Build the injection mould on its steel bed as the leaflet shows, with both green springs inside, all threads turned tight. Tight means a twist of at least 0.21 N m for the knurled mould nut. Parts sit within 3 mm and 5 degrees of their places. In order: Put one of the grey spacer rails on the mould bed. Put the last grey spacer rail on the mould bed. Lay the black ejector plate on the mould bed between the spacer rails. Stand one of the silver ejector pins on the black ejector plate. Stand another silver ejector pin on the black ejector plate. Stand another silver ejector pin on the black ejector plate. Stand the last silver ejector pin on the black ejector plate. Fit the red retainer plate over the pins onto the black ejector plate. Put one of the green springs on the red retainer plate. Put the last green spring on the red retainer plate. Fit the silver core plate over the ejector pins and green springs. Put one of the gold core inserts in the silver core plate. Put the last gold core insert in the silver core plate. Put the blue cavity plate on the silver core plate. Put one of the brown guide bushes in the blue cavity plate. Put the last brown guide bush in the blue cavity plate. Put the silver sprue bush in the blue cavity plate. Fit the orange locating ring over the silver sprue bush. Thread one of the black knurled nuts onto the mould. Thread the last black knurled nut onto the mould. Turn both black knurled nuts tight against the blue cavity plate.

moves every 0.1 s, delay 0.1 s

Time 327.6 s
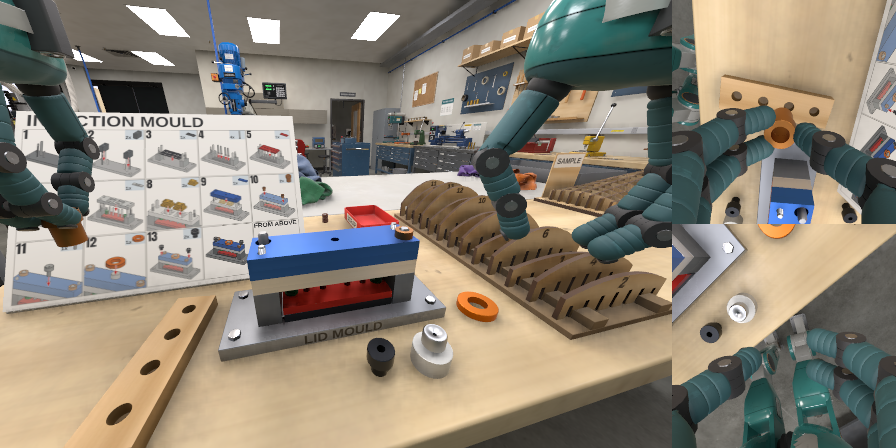C522 R538516284500600500591500459030t500476645i512523647m488523647e607465257 L443513290500600500472500596011t500515645i512486646m488486646e375450259 E507522

B507490508
B505492506
B504495504
B502497502
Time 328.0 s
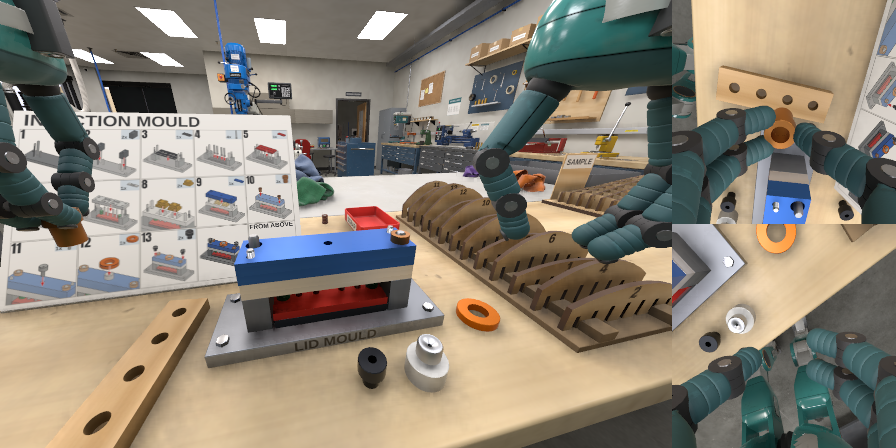C522 R538516284500600500591500459030t500476645i512523647m488523647e607465257 L443513290500600500472500596011t500515645i512486646m488486646e374450260 E507522

hold
hold
hold
hold
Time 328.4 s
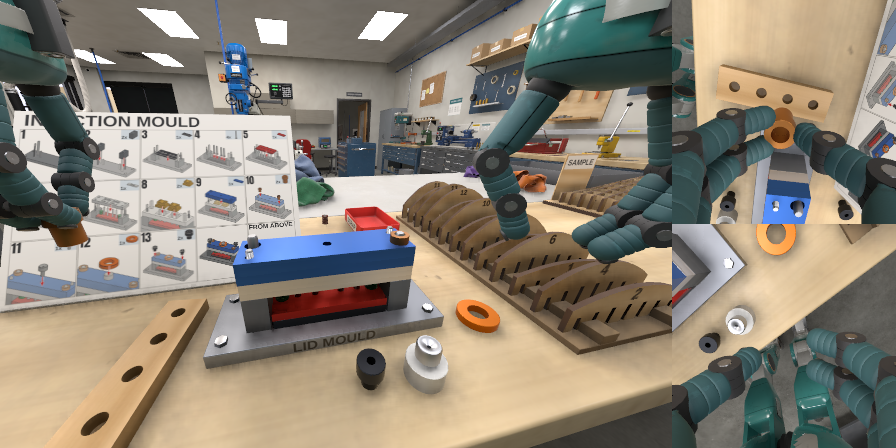C522 R538516284500600500591500459030t500476645i512523647m488523647e607465258 L443513290500600500472500596011t500515645i512486646m488486646e375450260 E507522

hold
L509500505
L519500510
L529500515499500500500
L535500518
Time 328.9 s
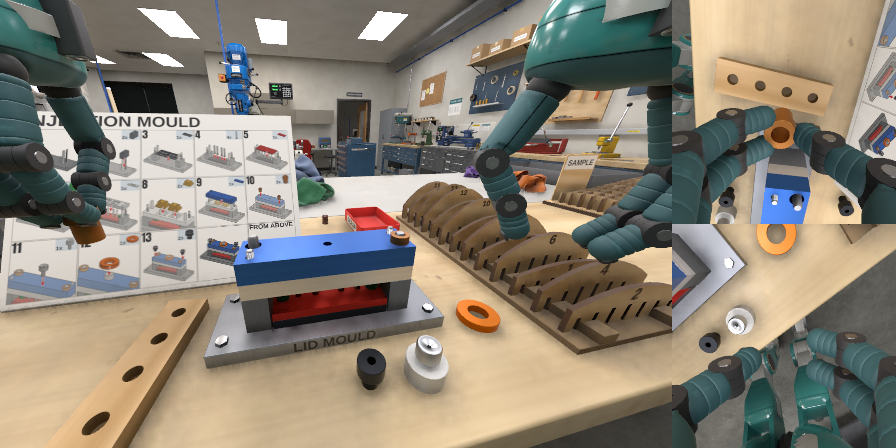C522 R538516284500600500591500459030t500476645i512523647m488523647e607465258 L448513293500600500472500596011t500515645i512486646m488486646e381451267 E507522

L537501519499500500500
L537503518
L535504517
L532505517500500499500
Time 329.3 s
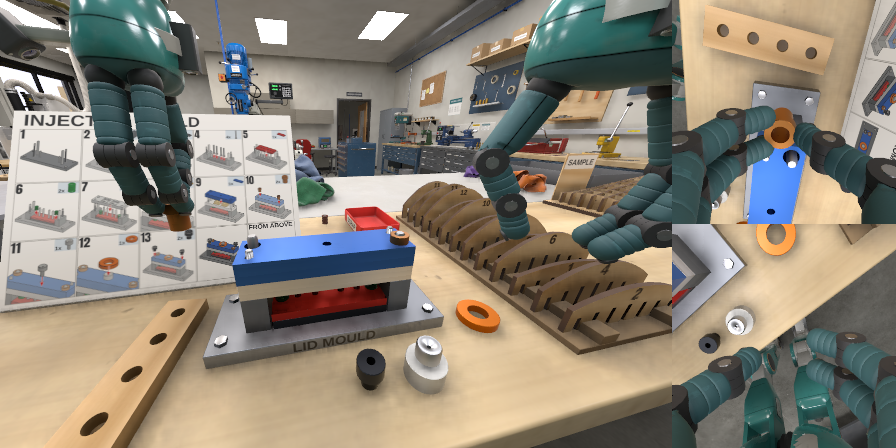C522 R538516284500600500591500459030t500476645i512523647m488523647e607465257 L464514301500600498472502596011t500515645i512486646m488486646e395453279 E507522

L526505514
L518504509500500500500
L509502505500500500500
hold
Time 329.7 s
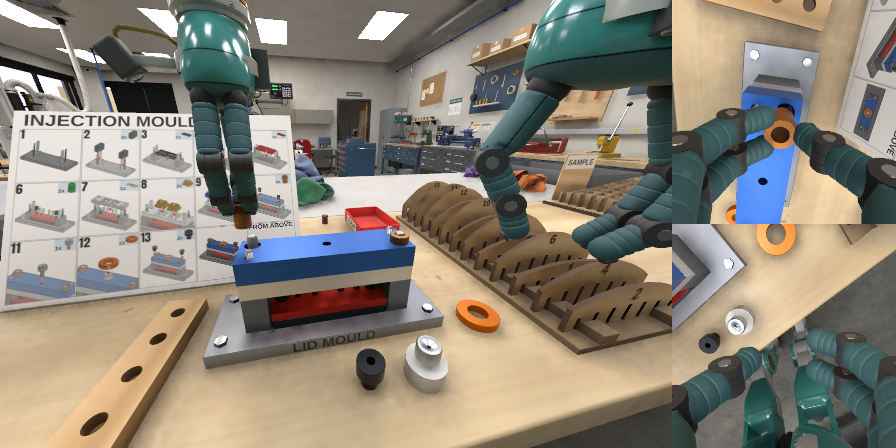C522 R538516284500600500591500459030t500476645i512523647m488523647e607464257 L474516306500600497472503596011t500515645i512486646m488486646e403455284 E507522

L500500500
hold
L500501500
L499506500500500499500e497500499
L499511500500500498500e495503498
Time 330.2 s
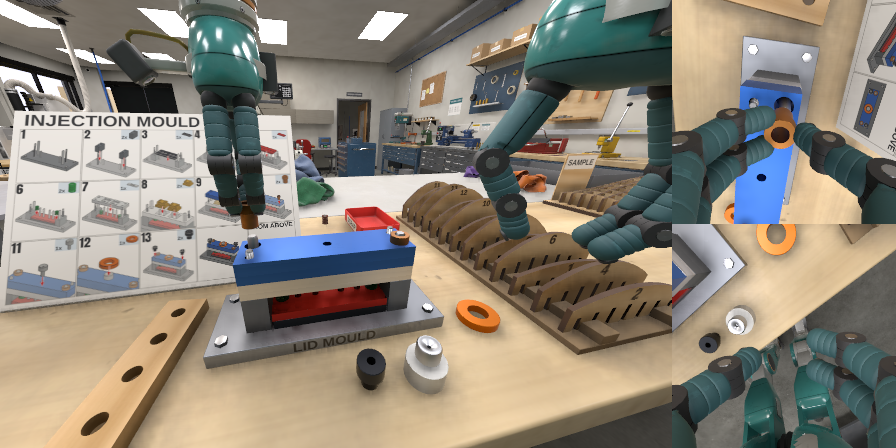C522 R538516284500600500591500459030t500476645i512523647m488523647e607465257 L474517306501600497472503596011t500515645i512486646m488486646e403455284 E507522

L499512500500500498500e496505499
L499510500
L499510500
L500509500
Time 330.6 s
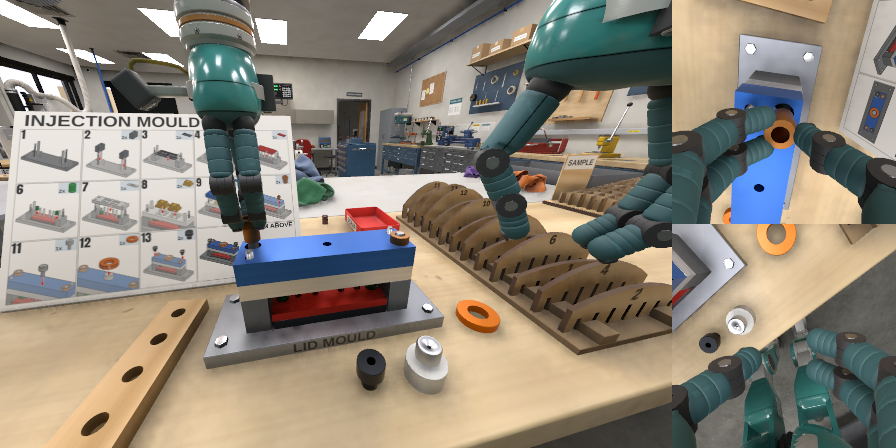C522 R538516284500600500591500459030t500476645i512523647m488523647e607465257 L474522306503600497472504596011t500515645i512486646m488486646e402457283 E507522

L500511500
L500512500
L500508500
Lm500510496
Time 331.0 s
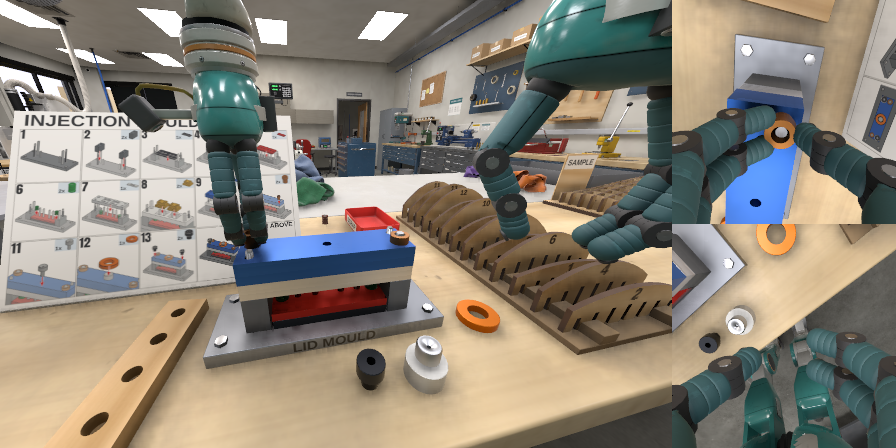C522 R538516284500600500591500459030t500476645i512523647m488523647e607465257 L474526306503600497472504596011t500515645i512486646m488486646e402459284 E507522

hold
L500500499
R498500500t500498501i500502500m500502500 Lt500493498i500504499m500508497
R488501501 Lt500497499i500501500m500503499
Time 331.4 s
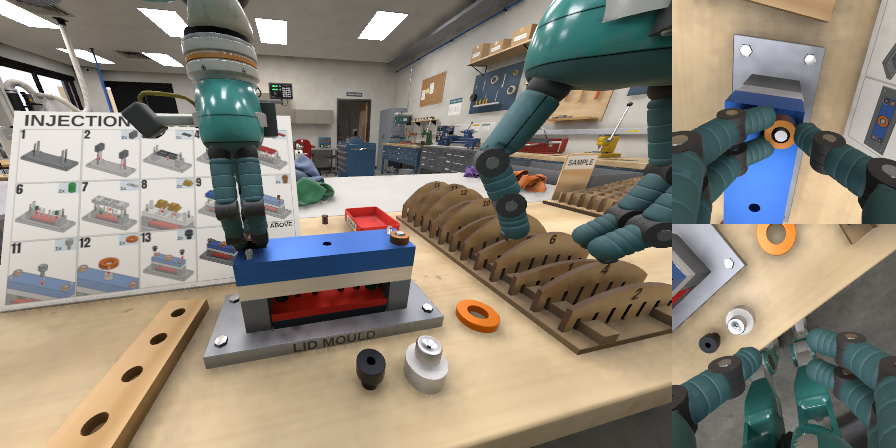C522 R538516284500600500591500459030t500476645i512523647m488523647e607465258 L474526306503600497472504596011t500515645i512487646m488486646e402459284 E507522

R477503503500501500500t500498500 Lt500501500i500499500m500499500
R467510505 Lt500502500i500498500m500497500
R462519505500501500500 L500498500t500503500i500496500m500496500
R468531505 L500486501t500504500i500495500m500496500
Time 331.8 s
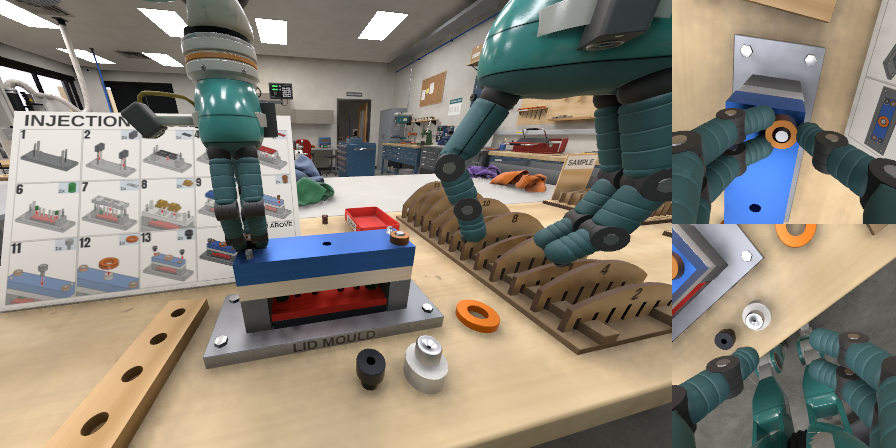C522 R527519286500600500591500458034t500474645i512525647m488525647e596468266 L474526306503600497472504596016t500517645i512485646m488484647e402459284 E507522

R480537503 L502475505t500511500i500489500m500489500
R491534501 L511476520t500509500
R497525500 L521485536501501501500
R500514500 L526493545
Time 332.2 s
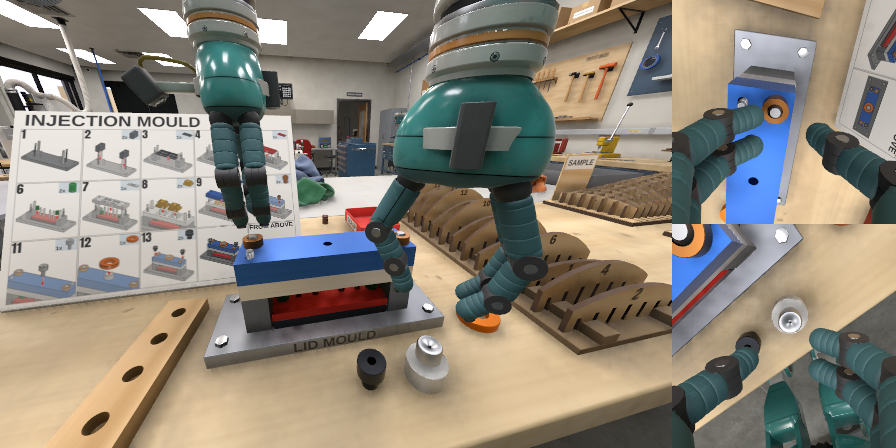C522 R519533287500600500591500458034t500474645i512525647m488525647e591476269 L477518312503600497472503596034t500527645i512476646m488475647e409456286 E507522

L526498548502501502500
R500500500 L526500548
L525500545502501501500
L521500537
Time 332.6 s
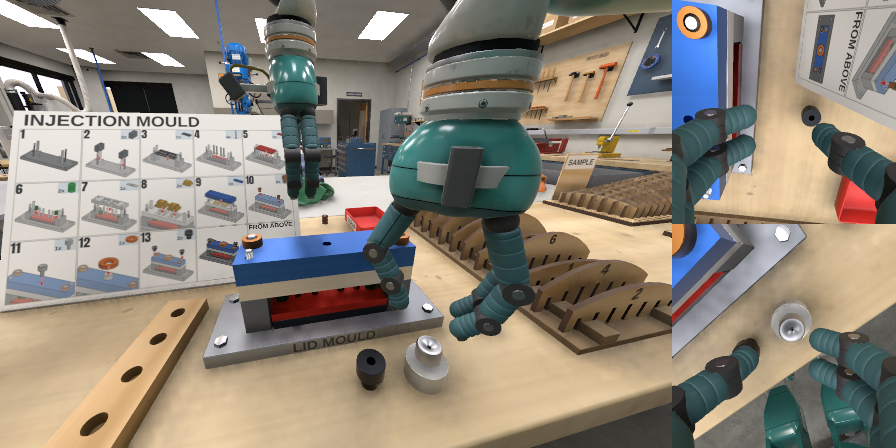C522 R519535287500600500591500458034t500474645i512525647m488525647e591476268 L488517332501600498473502596037t500528645i512474646m488473647e429459291 E507522

L515499527502501501500
L507500515
hold
hold
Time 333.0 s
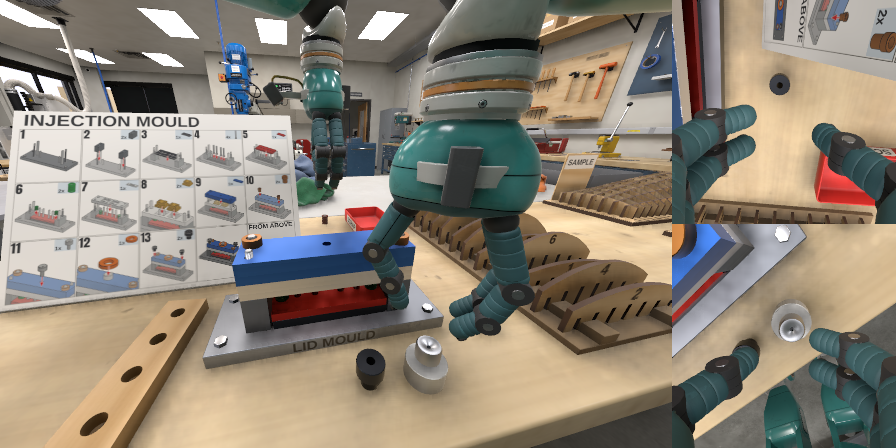C522 R519535287500600500591500458034t500474645i512525647m488525647e591476268 L493517342500600499475501597037t500528645i512474646m488473647e438459292 E507522

hold
R502509500
R504518500500501500500
R504522501
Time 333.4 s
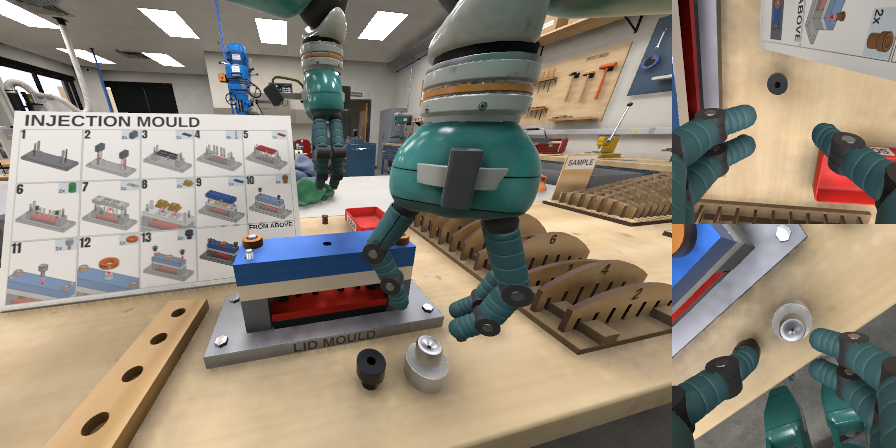C522 R519538287500600500591500458034t500474645i512525647m488525647e592479268 L493517342500600500475500597037t500528645i512474646m488473647e438459292 E507522

R502520501
R500518500
R500514500
R500507500
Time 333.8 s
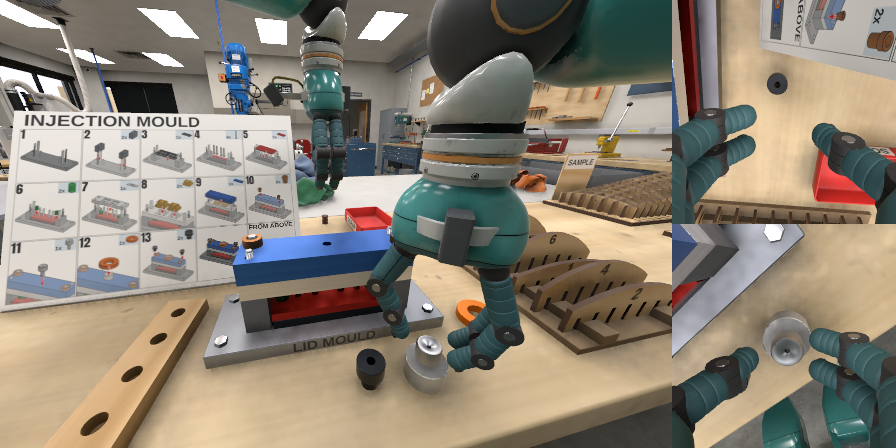C522 R520546287500600500590500457034t500474645i512525647m488525647e592483267 L493517342500600500475500597037t500528645i512474646m488473647e438459292 E507522

hold
hold
Rt500504500i500494499m500495499
Rt500505500m500494499
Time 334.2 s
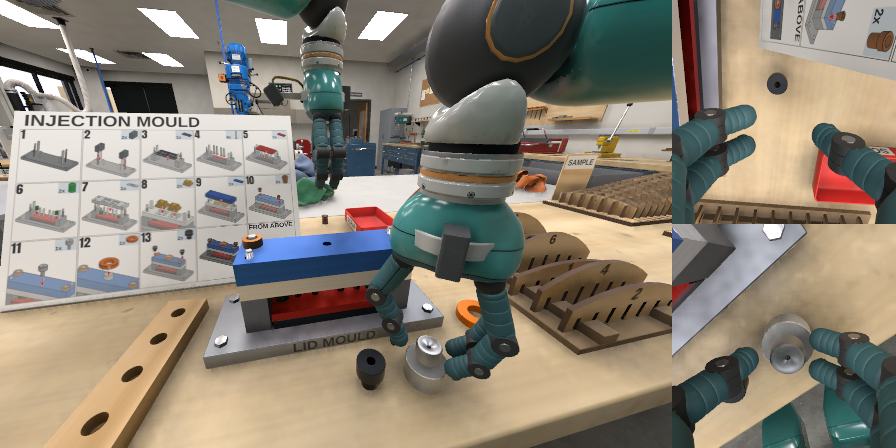C522 R520547287500600500590500457033t500475645i512524647m488524647e592483267 L493517342500600500475500597037t500528645i512474646m488473647e438459292 E507522

Ri500494500m500495500
Rt500505500i500495500m500496500
Rt500505500i500495500m500496500
Ri500495500m500495500
